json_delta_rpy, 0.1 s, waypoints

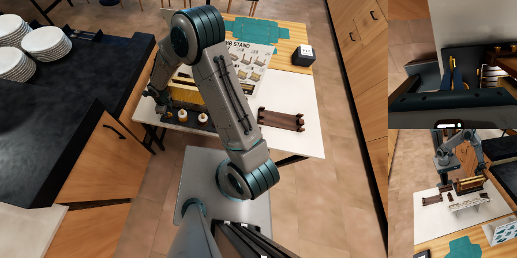R 378 372 881, 0 0 -100, 100 -8 0, 4. Base. Head 8 66. Camera -17 159 1600, 40 6 -91, 14 -99 0

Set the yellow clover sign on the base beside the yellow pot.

{"arm": {"position": {"x": 2.3, "y": -0.4, "z": -12.0}, "grip": 0.00}, "head": {"pan": -0.2, "tilt": -0.1}}
